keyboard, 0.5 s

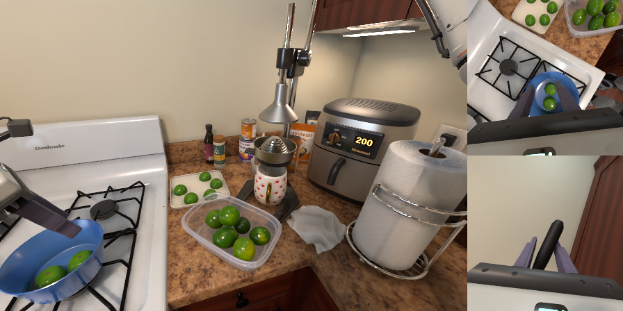R 194 -230 618, -27 -31 91, 96 -18 23, 44. L -351 314 282, 17 94 30, 83 2 -56, 55. Base. Head 0 29. Camera 1380, 0 48 88, 100 0 0

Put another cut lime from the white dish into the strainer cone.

L> d72 f11 w96 i7 q7 l3
